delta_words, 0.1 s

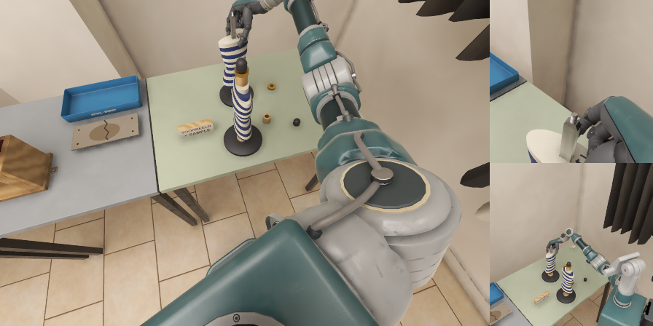R -35 402 669, -38 88 -30, -62 0 78, 31, tips 15 16 124, 15 77 125, 7 45 63, -10 43 56, -22 41 51. Base. Head -34 63. Camera 652, 0 89 45, 100 0 0

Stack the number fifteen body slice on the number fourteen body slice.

R near 1 open 1t500500500i500500500m500499506r500498506l500499505 B500500500
